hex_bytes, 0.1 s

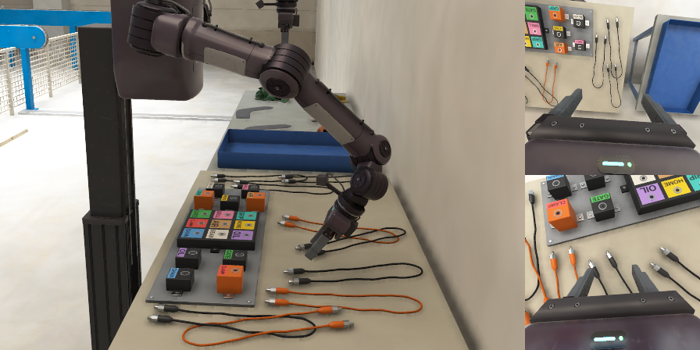R 134 601 1320, -55 82 13, 23 0 97, 70. L 79 216 2051, 0 100 0, 6 0 100, 110. Base. Camera 670, 1 31 95, 100 -2 0

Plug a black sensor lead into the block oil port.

7F680581B80F7FE7E9B4E8048007FF800800800000800800800
